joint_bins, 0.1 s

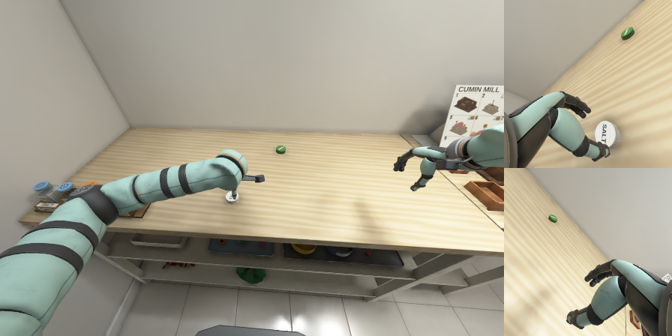R joints 121 104 -114 118 -115 58 -151, 489 -374 175, 0 1 -100, 100 -1 0, 56, tips 13 5 104, 18 73 105, 3 73 105. L joints 71 40 -58 110 83 -129 137, 523 99 62, 1 0 -100, -94 -34 -1, 58, tips 13 -4 105, 17 -75 106, 3 -75 105. Torso joints 225. Base. Camera 159 5 494, 73 5 -68, 6 -100 -1

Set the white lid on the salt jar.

128 128 128 128 128 128 128 176 128 128 128 128 128 128 128 128 128 128 129 128 129 128 128 128 185 128 128 128 128 128 128 128 128 128 128 128 128 128
